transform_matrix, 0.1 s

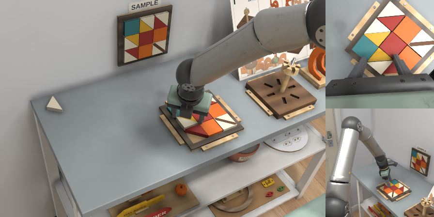R 508 181 35, 23 -23 -95, -71 -70 0, 66. Camera -87 681 823, 58 -40 -70, -50 -86 8
matrix: 0.665 -0.712 0.226 0.508 -0.673 -0.702 -0.232 0.181 0.324 0.002 -0.946 0.035; gripper: 0.066

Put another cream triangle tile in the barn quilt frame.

matrix: 0.670 -0.706 0.228 0.509 -0.668 -0.708 -0.230 0.182 0.324 0.002 -0.946 0.035; gripper: 0.081
